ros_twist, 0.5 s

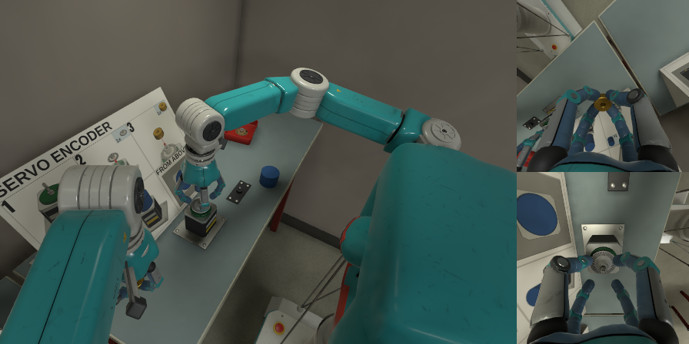R 492 14 120, 0 0 -100, -70 72 1, 42, tips 0 -28 123, 28 0 123, 0 28 123, -27 0 123. L 457 255 174, 0 0 -100, -13 99 0, 16, tips 0 15 122, 15 0 122, 0 -15 121, -15 0 122. Base. Camera 250 383 644, 21 -69 -69, -90 -42 14

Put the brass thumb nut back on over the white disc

right_twist: {linear: {x: -0.060, y: -0.172, z: 0.046}, angular: {x: 0.00, y: 0.00, z: 0.00}}
right_gripper: {position: 0.085}
right_thumb: {thumb_x: 0.000, thumb_y: -0.021, thumb_z: -0.001}
right_index: {index_x: 0.021, index_y: 0.000, index_z: -0.001}
right_middle: {middle_x: 0.000, middle_y: 0.022, middle_z: 0.000}
right_ring: {ring_x: -0.021, ring_y: 0.000, ring_z: 0.000}
left_twist: {linear: {x: 0.025, y: -0.160, z: -0.005}, angular: {x: 0.00, y: 0.00, z: 0.00}}
left_gripper: {position: 0.001}
left_thumb: {thumb_x: 0.000, thumb_y: 0.000, thumb_z: 0.000}
left_index: {index_x: 0.000, index_y: 0.000, index_z: 0.000}
left_middle: {middle_x: 0.000, middle_y: -0.001, middle_z: 0.003}
left_ring: {ring_x: 0.000, ring_y: 0.000, ring_z: 0.000}
cmd_vel: {linear: {x: 0.000, y: 0.000}, angular: {z: 0.000}}
